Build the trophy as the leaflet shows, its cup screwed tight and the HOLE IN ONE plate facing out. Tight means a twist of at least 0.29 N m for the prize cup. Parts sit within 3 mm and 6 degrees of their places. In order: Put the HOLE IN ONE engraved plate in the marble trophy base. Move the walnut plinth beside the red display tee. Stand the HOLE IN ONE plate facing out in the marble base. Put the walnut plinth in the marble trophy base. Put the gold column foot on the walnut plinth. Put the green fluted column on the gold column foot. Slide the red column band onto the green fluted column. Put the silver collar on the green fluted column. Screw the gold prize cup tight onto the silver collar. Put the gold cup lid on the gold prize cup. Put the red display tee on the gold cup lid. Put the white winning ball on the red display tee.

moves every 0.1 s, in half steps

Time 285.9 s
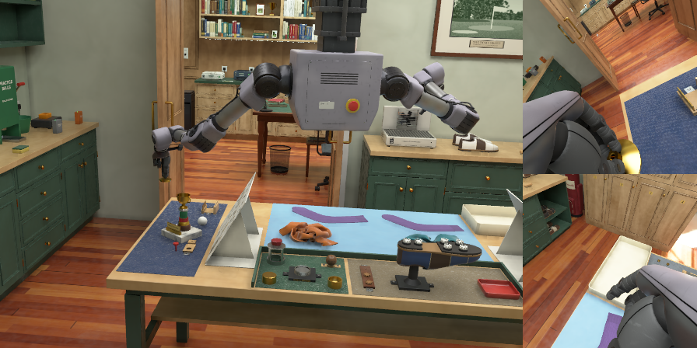C516 R695597843473588539595530498063t515493624i525599626m505544574r489540566l473538559e693584750 L397671832500600500517500401007t515467624i521444626m505445625r488457555l472460551e448609745

hold
hold
L512496479500496500500
L527494454500492500500t501484495
L543496427500488500500
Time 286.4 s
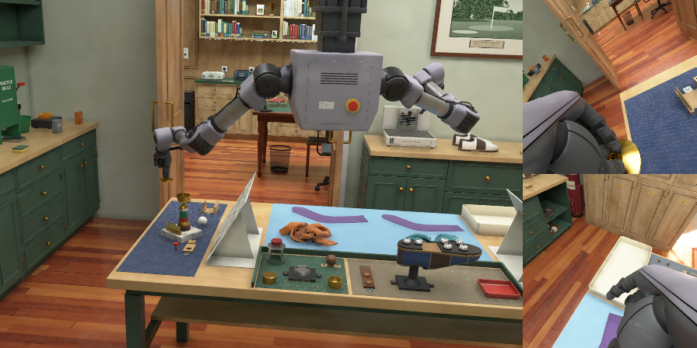C516 R695597843473588539595530499063t515493624i525599626m505544574r489540566l473538559e693584750 L399671828500600500519500402007t515467624i521444626m505445625r488457555l472460551e446611736

L555494415500484500500
L561492405500480500500
L562494402502478499500
L562496402502480499500
